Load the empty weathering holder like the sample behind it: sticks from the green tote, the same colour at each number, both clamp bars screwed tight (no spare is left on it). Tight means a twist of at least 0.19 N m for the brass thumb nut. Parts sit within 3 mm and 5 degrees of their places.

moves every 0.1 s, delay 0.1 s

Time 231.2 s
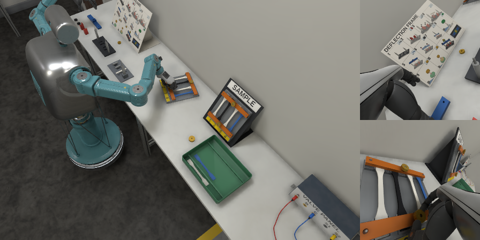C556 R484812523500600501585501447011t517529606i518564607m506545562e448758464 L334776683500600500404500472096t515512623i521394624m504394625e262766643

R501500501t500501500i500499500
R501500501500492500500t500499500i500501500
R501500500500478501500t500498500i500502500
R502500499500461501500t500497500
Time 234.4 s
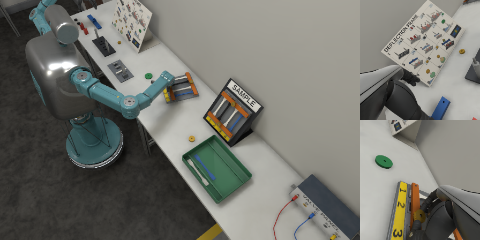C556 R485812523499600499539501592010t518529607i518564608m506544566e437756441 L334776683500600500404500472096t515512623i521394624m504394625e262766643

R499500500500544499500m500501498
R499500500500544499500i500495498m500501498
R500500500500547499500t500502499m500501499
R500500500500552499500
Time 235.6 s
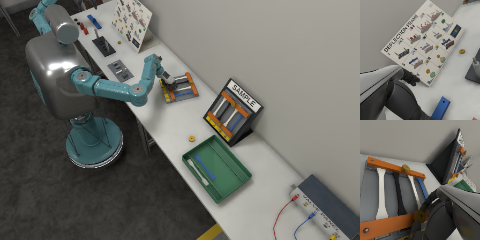C556 R485812523500600501590500457014t517527607i517566608m506545563e446757460 L334776683500600500404500472096t515512623i521394624m504394625e262766643

R501500500500446501500t500496501i499504500
R500500500500442501500t500498499m500499503
R500500500501444500500t500499499m500499506
R501500500501449500500
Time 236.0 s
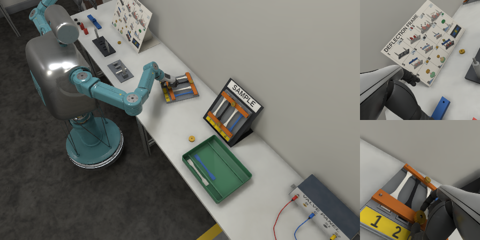C556 R485812523499600499595501531019t517523607i517570608m506544564e439757444 L334776683500600500404500472096t515512623i521394624m504394625e262766643

R501500500501453500500m500500506e492495487
R501500501501455500500m500500506
R502499501501457500500
R501499500500457500500
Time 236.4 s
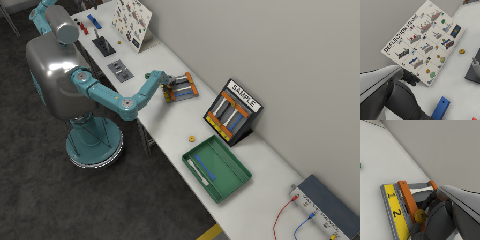C556 R485812523499600499555501583019t517523606i517570608m506544572e437756441 L334777683500600500404500472096t515512623i521394624m504394625e262766643

R500499501501455500500m500500501
R500500502501454500500
R500500502500450500500
R499500501500446500500i500499500
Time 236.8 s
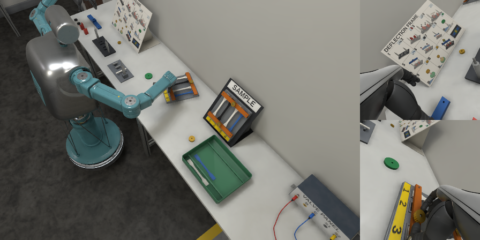C556 R485812523500600499494501600019t517523606i517570608m506544574e443759451 L334776683500600500404500472096t515512623i521394624m504394625e262766643

R499500501500443500500t501505500i501495500e520503555
R499500501500442500500
R499499501499449500500i501495500
R499500501499460500500t500502500i500497500
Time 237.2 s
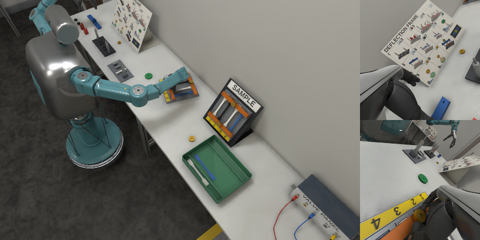C556 R485812524500600501424500565013t518527606i518566608m506544574e449760474 L334776683500600500404500472096t515512623i521394624m504394625e262766643

R500500500498482500500t499499500i500499499
R500500499498507500500t499501499i500497498m500500498
R501500499498530499500t500504498i501495497m500500497e496498464
R501500499499546499500m500500497
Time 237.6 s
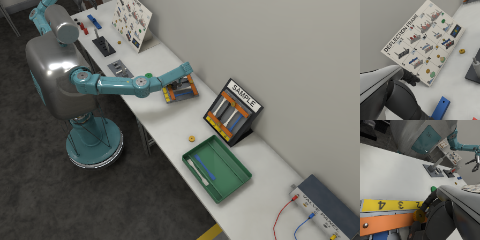C556 R485812524500600500416500554012t517527606i518565607m506544573e449760474 L334777683500600500404500472096t515512623i521394624m504394625e262766643

R501500498500555500500t501506498i501493498m500500497
R501499498501558500500m500500497e481495440
R500499498501556500500m500500497
R499500499501552500500m500500497
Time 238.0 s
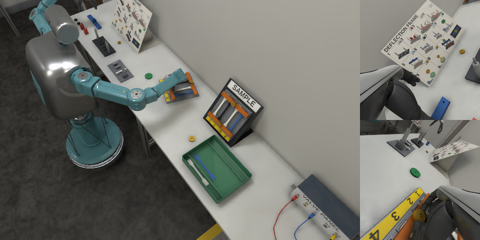C556 R486812523500600498477501597010t517529606i518564607m506544569e443758450 L334776683500600500404500472096t515512623i521394624m504394625e262766643

R499500499501548499500m500500497
R499500499500545499500
R498500500500543500500t501503498i501494498m500500497
R498500500501543500500
